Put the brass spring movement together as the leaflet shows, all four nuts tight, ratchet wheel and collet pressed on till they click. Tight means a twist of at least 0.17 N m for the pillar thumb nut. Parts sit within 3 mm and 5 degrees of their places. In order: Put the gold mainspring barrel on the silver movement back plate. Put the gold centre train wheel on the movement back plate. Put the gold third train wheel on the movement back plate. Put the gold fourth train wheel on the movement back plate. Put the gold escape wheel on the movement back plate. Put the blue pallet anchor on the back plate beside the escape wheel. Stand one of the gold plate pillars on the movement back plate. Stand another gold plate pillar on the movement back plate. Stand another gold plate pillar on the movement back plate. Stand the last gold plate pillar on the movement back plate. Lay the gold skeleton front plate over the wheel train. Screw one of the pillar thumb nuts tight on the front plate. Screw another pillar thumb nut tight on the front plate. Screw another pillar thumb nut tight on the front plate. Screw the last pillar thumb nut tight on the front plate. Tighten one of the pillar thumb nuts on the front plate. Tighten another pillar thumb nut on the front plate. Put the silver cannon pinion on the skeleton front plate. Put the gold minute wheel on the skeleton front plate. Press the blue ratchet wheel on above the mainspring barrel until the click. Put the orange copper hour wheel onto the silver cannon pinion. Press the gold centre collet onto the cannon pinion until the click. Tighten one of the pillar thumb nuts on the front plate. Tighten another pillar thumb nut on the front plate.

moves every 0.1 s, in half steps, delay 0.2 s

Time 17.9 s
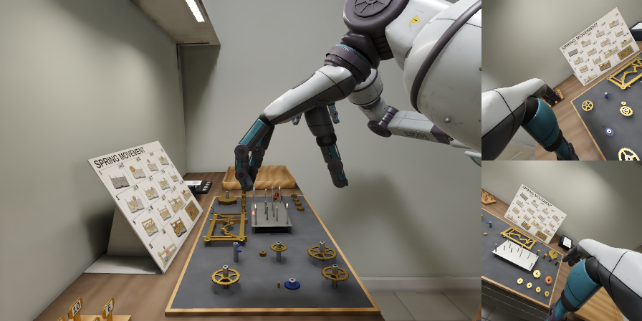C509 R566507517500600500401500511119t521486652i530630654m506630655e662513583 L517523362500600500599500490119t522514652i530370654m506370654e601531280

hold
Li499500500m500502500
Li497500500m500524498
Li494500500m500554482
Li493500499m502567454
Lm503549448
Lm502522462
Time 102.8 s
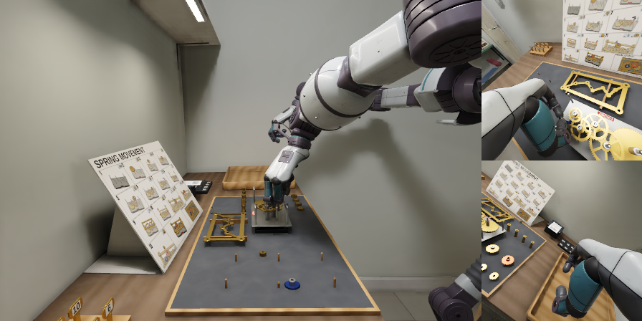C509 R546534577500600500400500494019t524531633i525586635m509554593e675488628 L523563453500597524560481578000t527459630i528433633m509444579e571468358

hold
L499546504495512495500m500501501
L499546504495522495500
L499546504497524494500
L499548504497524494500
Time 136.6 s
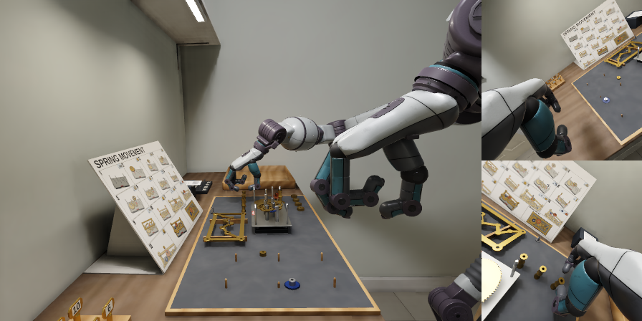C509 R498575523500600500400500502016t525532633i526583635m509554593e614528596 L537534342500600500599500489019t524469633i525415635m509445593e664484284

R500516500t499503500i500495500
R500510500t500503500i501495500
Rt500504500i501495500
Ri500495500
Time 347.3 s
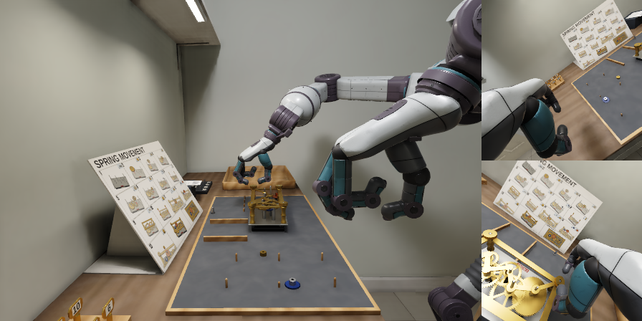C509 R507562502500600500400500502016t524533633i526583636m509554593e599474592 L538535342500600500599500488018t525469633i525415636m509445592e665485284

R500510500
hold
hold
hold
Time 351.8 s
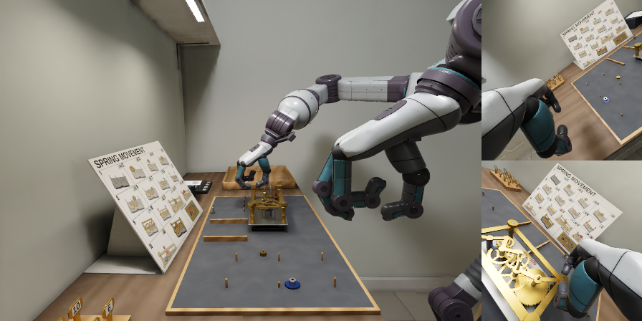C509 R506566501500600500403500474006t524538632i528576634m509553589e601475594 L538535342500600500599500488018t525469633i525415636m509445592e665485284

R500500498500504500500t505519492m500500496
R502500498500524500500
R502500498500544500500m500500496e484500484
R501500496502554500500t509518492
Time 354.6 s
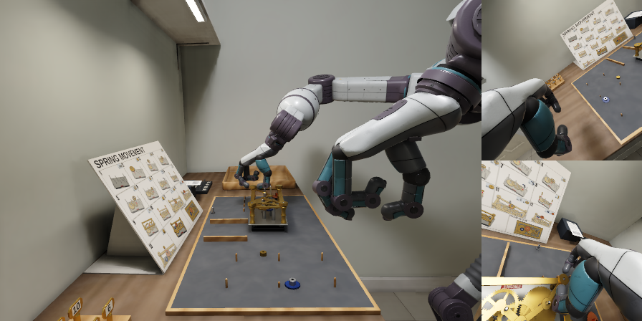C509 R507565501500600500416500555015t524533633i526583635m509554592e589476580 L538535342500600500599500488018t525469633i525415636m509445592e665485284

hold
R500500500500494500500
R498498500500468500500
R496494501500442500500
R498494502498428500500
R498498502498426500500
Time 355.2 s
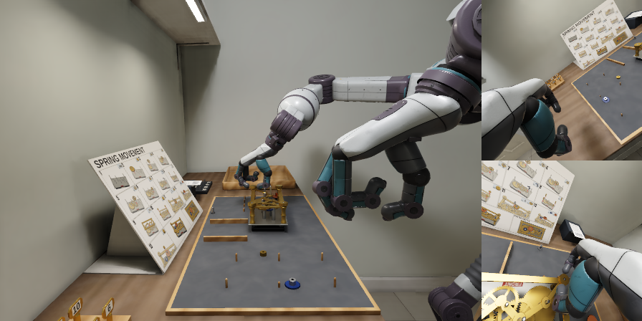C509 R507565501500600501409500541015t524533633i526583635m509554593e592476585 L538535342500600500599500488018t525469633i525415636m509445592e665485284

R496500503498426500500e540492543
R496500501498430500500
R496498501496456501500
R498500500496484501500
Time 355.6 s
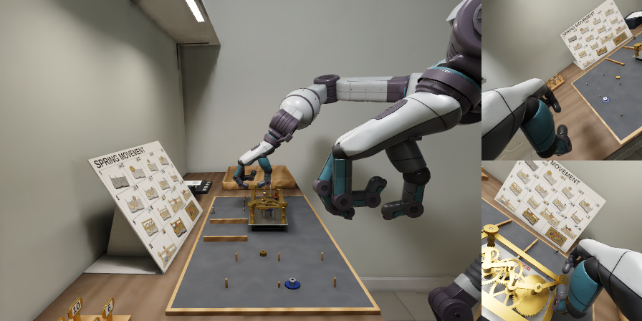C509 R506565501500600502401500487015t524533633i526583635m509554593e600474593 L538535343500600500599500488018t525469633i525415636m509445592e665485284

hold
hold
R500500500
hold
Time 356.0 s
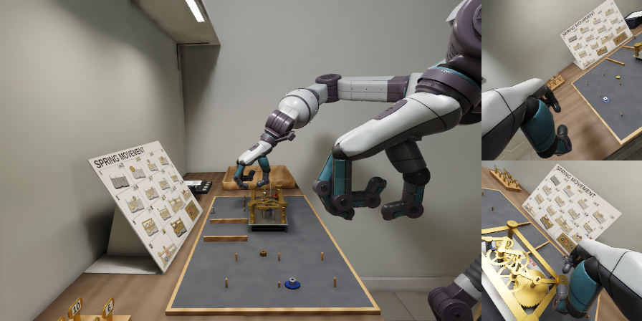C509 R506565501499600500403500474015t524533633i526583635m509554593e601474594 L538535342500600500599500488018t525469633i525415636m509445592e665485284

hold
R502502502t500503500i500497500
R504504501500500498500t500505500i500495500
R502504502
Ri501495500
Rt500498500i500499500
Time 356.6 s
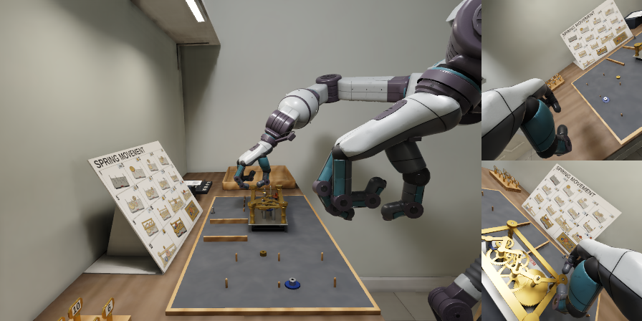C509 R506565502500600500403500475011t524536633i526580635m509554593e601475594 L538535342500600500599500488018t525469633i525415636m509445592e665485284

Rt500505497i501493497m500500498
Rt501514493i502486492m500499496
Rt502517492i503484491
Rt502514494i503487493m500500496
Rt502511496i502489496m500500496
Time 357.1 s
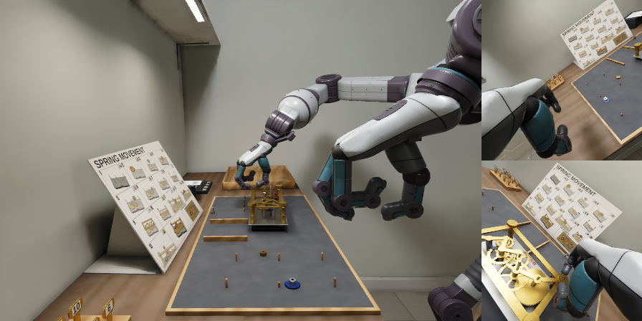C509 R506565502500600500403500475007t524538632i527576634m509553590e601475594 L538535342500600500599500488018t525469633i525415636m509445592e665485284

Rt501508498i501492498m500500496
Rm500500496
R500500500500504500500i501491496m500500496
R502502500500528500500
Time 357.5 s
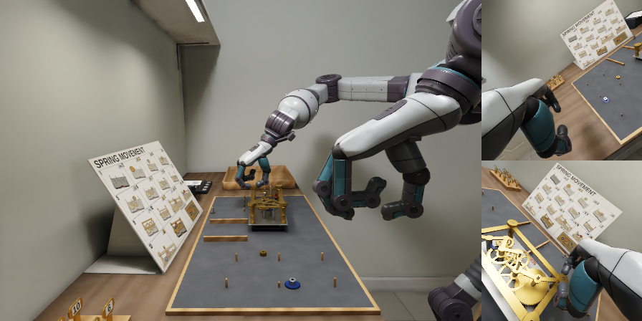C509 R506565502500600500403500474007t524538633i526577635m509553585e601474594 L538535342500600500599500488018t525469633i525415636m509445592e665485284

R502502500500552500500m500500497
R502502500502564500500t501509496i502490495m500501497e472500472
R502500500502566500500t501511495i502488494
R502500498502568502500t502514494i503486493m500502498
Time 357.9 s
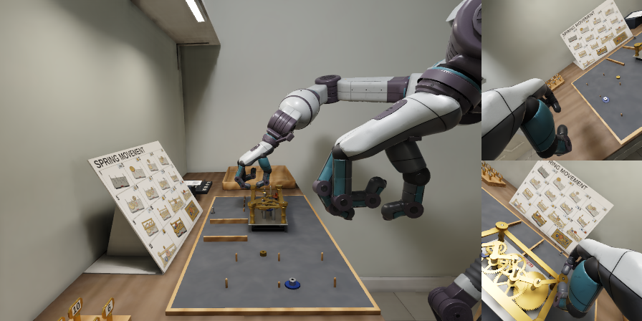C509 R507565502501600499400501500007t524538633i526577635m509554581e598476591 L538535342500600500599500488018t525469633i525415636m509445592e665485284

R502502498502564502500t502516493i503484492
R502500498504540499500t502518492i503483491
Rt503520491i504481489
R500500500
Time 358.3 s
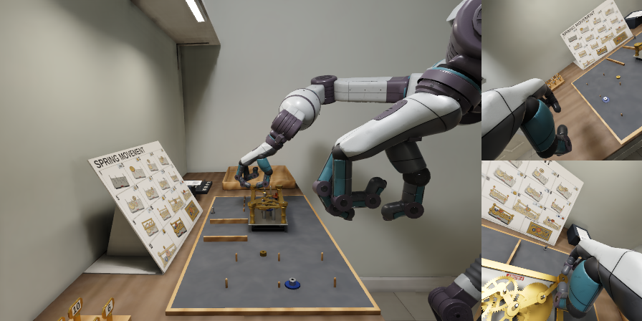C509 R507565502500600499411500545007t524538632i527576635m509556579e591477584 L538535342500600500599500488018t525469633i525415636m509445592e665485284

Rt503517493i502483491
R498500498t504514495
Rt503504499i495493497
Rt502499500i501500500
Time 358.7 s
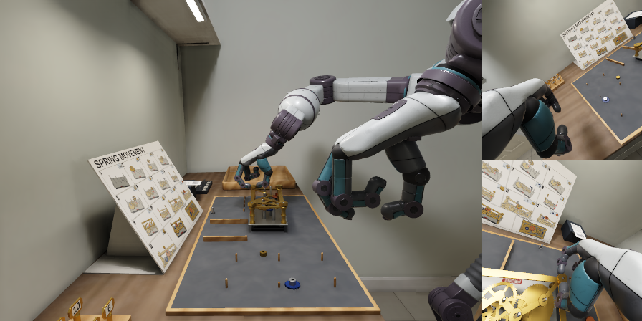C509 R507565502501600500412500547006t521539632i535574634m509556579e590476583 L538534343500600500599500488018t525469633i525415636m509445592e665485284

Rt502499500
Ri501501500
Rt501499499i500501499
Rt501496500i499505500m500499503
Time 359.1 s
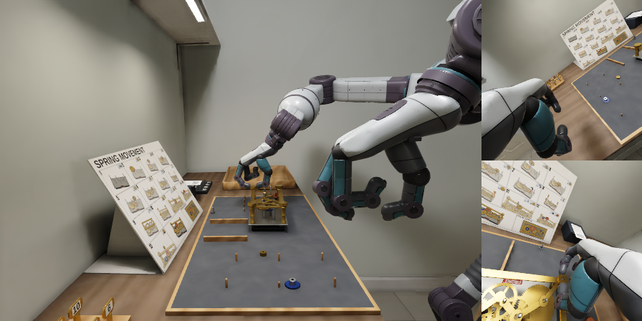C509 R507565502500600500412500547009t522537633i534576635m509556579e590476583 L538535343500600500599500488018t525469633i525415636m509445592e665485284

Rt501495500i499506500
Rt501495500i498505500
Rt501499500i497502500m500500505
Ri496501500m500500507
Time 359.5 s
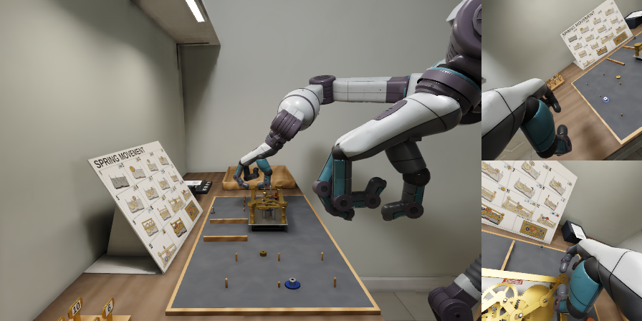C509 R507565501500600500412500547016t523532632i533582635m509555581e590476583 L538535342500600500599500488018t525469633i525415636m509445592e665485284

Rt501502501m500500508
Ri496500501m500500507
Ri497500500
Ri497500500
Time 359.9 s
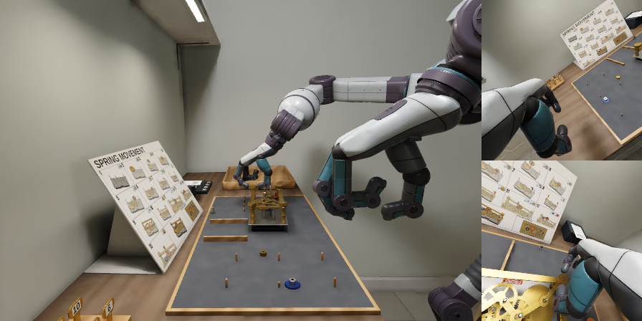C509 R507565502500600500412500547016t524533633i529583635m509554589e590476583 L538535342500600500599500488018t525469633i525415636m509445592e665485284

hold
hold
R498498500500470500500m499500501
R496496501498438500500e536490541
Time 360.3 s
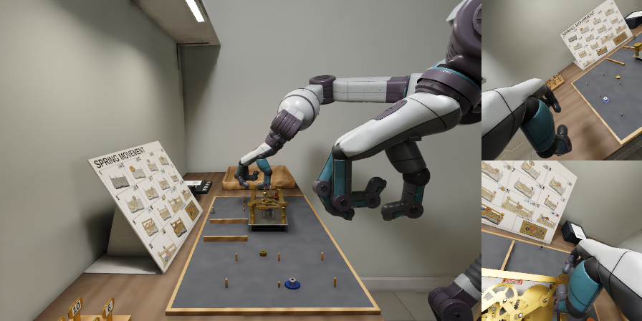C509 R507565502500600500412500547015t524533633i526583635m509554592e590476583 L538535342500600500599500488018t525469633i525415636m509445592e665485284

R496496503498426500500m500500501
R498496502498424500500
R498498502498424500500
R496500501496430501500e528490526
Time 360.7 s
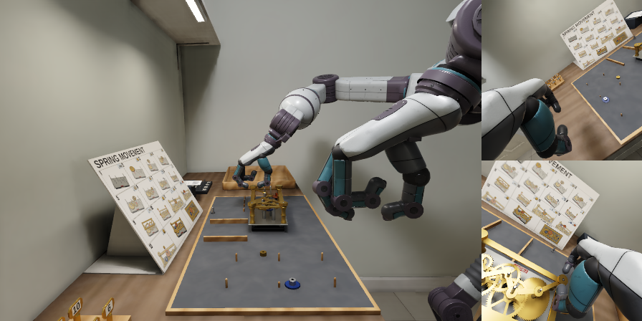C509 R507565502501600502400501499015t524533633i526583635m509554593e598475591 L538534343500600500599500488018t525469633i525415636m509445592e665485284

R496500499496456501500
hold
hold
R500498500
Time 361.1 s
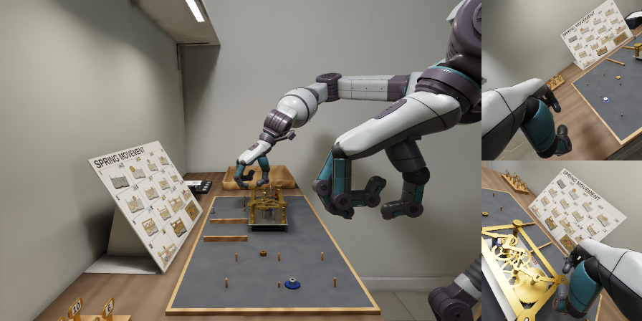C509 R506565501500600501406500466015t524533633i526583635m509554593e601473594 L538535342500600500599500488018t525469633i525415636m509445592e665485284

hold
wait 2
R502502500t500503500i501497500
R502504502t500505500i501495500
R502504502
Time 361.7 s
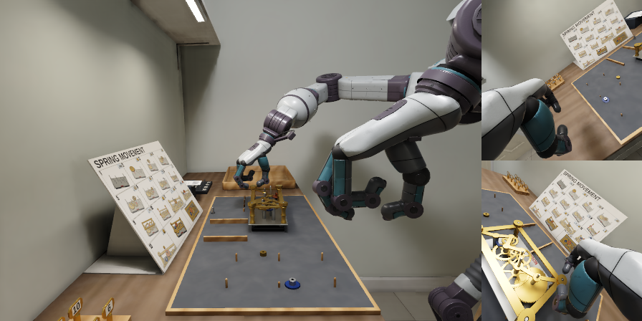C509 R506565501500600500406500466014t524534633i526582635m509554593e602474595 L538535342500600500599500488018t525469633i525415636m509445592e665485284

Ri500495500
Rt500497500i499500500
Rt500505497i501493497m500500498
Rt501514493i503485492m500499496
Rt502520490i504480489
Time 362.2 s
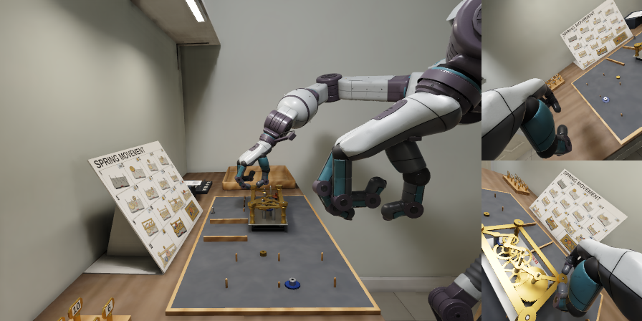C509 R506565502500600500406500466010t524536633i526578635m509554593e602474595 L538535342500600500599500488018t525469633i525415636m509445592e665485284

Rt502518492m500500496
Rt502519492i504480490m500500496
Rm500500496
Rm500500496
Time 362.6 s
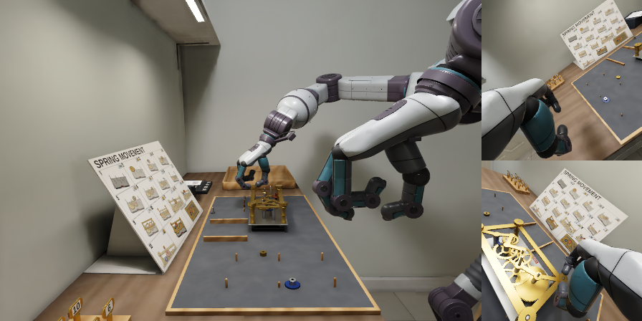C509 R506565502500600500406501466006t524539632i527577635m509554587e602474595 L538535342500600500599500488018t525469633i525415636m509445592e665485284

R502500500500502500500t503519491m500500496
R502500500500522500500
R502500500500544500500m500500496
R502500500500554502500
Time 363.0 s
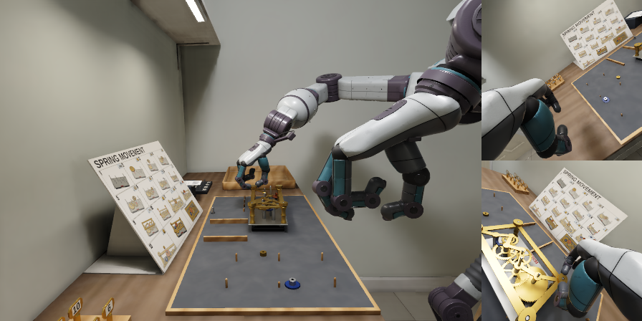C509 R506565502501600500404501472006t524539632i528576635m509554583e601474594 L538535342500600500599500488018t525469633i525415636m509445592e665485284

R502500500500552502500
R502500498500534502500m500502498
hold
hold
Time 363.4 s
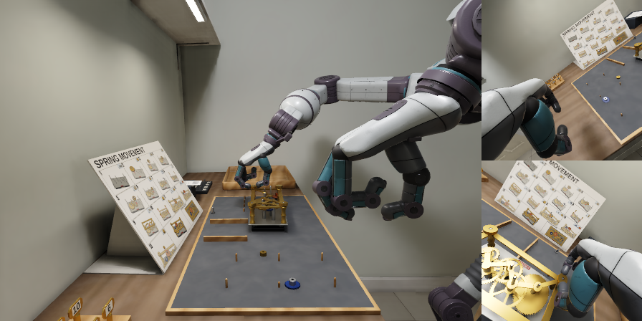C509 R507565502501600499400501504006t523539632i528576635m509554580e599476592 L538535342500600500599500488018t525469633i525415636m509445592e665485284

hold
hold
hold
R500500500500508502500
R502500500500540500500e476494473
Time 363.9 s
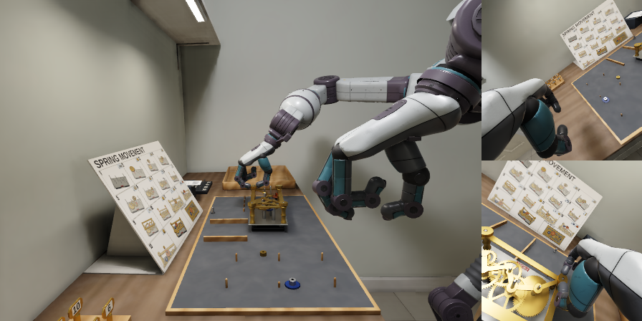C509 R507565502501600500400501507007t523539632i528576635m509556578e598476591 L538535343500600500599500488018t525469633i525415636m509445592e665485284

R502500498502566500500
R501500496502550502500
R500500498502520502500
hold
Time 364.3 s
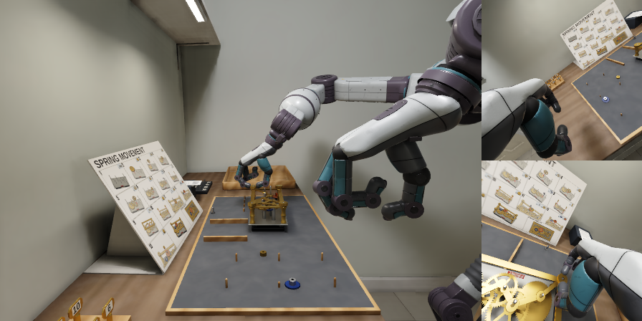C509 R507565502500600499408501539007t523539632i528576635m509556578e593476585 L538535342500600500599500488018t525469633i525415636m509445592e665485284

Rt506519491
hold
hold
Rt503515493i502485492
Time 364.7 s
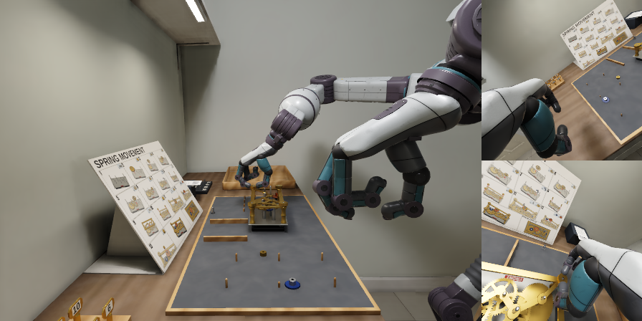C509 R507565502500600500409500540007t524539633i528576635m509556578e592476585 L538535343500600500599500488018t525469633i525415636m509445592e665485284

Rt501505498i500494498
Rt500499500i499500500
Ri500501500
hold
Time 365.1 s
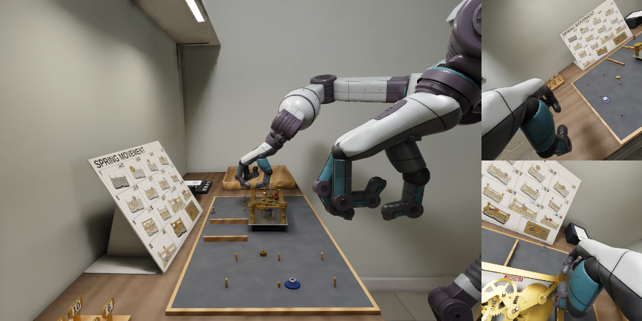C509 R507565502500600500409500540008t524538633i527577636m509556578e592476585 L538535342500600500599500488018t525469633i525415636m509445592e665485284

Rt500499500i501501500
Rt500497500i500502499
Rt500495500i499506499m500499504
Rt500495500i498506499m500498508
Rt500498500i498503500m500498509
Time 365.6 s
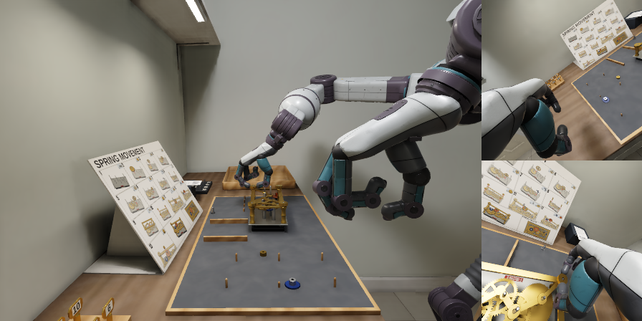C509 R507565502500600500408500540012t524535633i528579635m509556579e592476585 L538535342500600500599500488018t525469633i525415636m509445592e665485284

Rt500501500m500499509
Rm500500506
Rm500501504
Rm500501502
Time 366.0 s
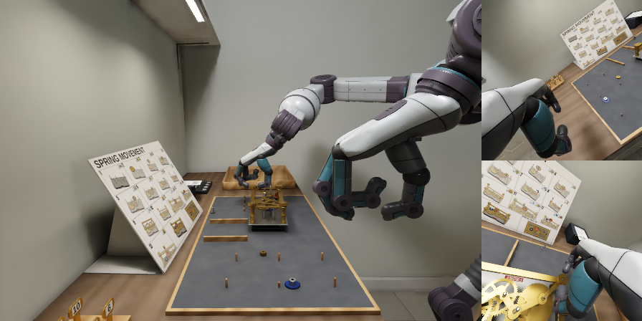C509 R507565502500600500409500540016t524532633i526584635m509554588e592476585 L538535342500600500599500488018t525469633i525415636m509445592e665485284

hold
hold
R498498500500462500500
R496494499500424500500m500500501
R496494503498414500500
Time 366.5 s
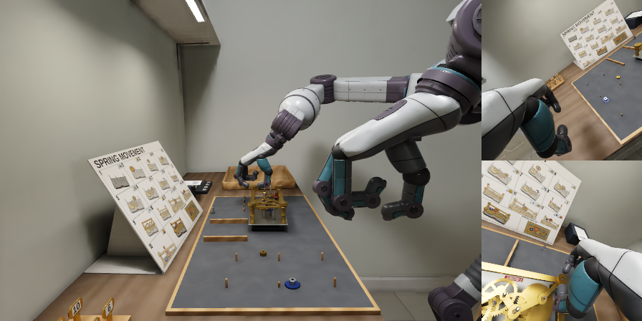C509 R507565501500600500407500537015t524533633i526583635m509555592e593476586 L538535342500600500599500488018t525469633i525415636m509445592e665485284

R498496502496418501500e537476535
R496498503496442501500
R496496501498474500500
R500502500498492500500
